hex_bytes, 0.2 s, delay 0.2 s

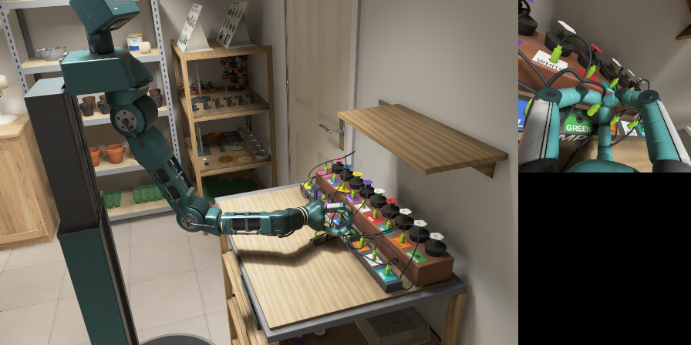R 257 699 1122, 100 8 -4, -3 -14 -99, 4, tips 0 -15 136, 4 3 136, -9 5 135. Base. Camera 808, -2 43 90, 100 5 0

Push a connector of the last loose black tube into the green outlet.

7BC7E88247FB8147FAFFF800800800800800800800800800800800800
